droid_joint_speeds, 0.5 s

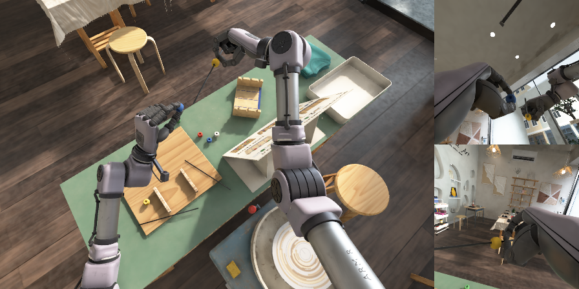R joints 53 -8 67 48 -70 -17, 723 -1 352, 8 67 -74, 76 44 47, 0, tips 15 40 108, 21 52 109, 5 44 67, -12 42 59, -27 39 54. L joints 3 10 107 147 -34 -108, 543 108 352, 75 -66 7, -5 -16 -98, 9, tips 16 -28 124, 21 -58 126, 5 -45 62, -12 -43 56, -28 -40 51. Torso joints 555. Base. Head 0 65. Camera 221 0 806, 43 0 -90, 0 -100 0

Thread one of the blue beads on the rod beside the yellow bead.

[0.00, 0.00, 0.00, 0.00, 0.00, 0.00, 1.00, 0.000, 0.000, 0.000, 0.000, 0.000, 0.000, 0.000, 0.000, 0.000, 0.000, 0.000, 0.000, 0.000, 0.000, 0.000, -0.03, -0.23, 0.12, -0.39, 0.01, 0.21, 1.00, -0.003, 0.001, 0.000, 0.000, 0.000, 0.000, 0.000, 0.000, 0.000, 0.000, 0.000, 0.000, 0.000, 0.000, 0.000, 0.000, 0.000, 0.000, 0.000, 0.00, 0.00]
